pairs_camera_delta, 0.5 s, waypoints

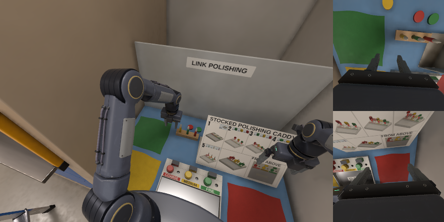R 431 216 530, 0 68 73, 95 24 -22, 110. L 27 85 808, 0 69 72, 95 23 -22, 50. Base. Camera 787, 0 -69 -73

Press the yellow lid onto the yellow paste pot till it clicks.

R: position x=+0 y=+0 z=+0 rotation rx=-0.1 ry=+0.0 rz=+0.0 | L: position x=+29 y=-85 z=+114 rotation rx=+0.4 ry=-0.1 rz=+0.0 grip=+3
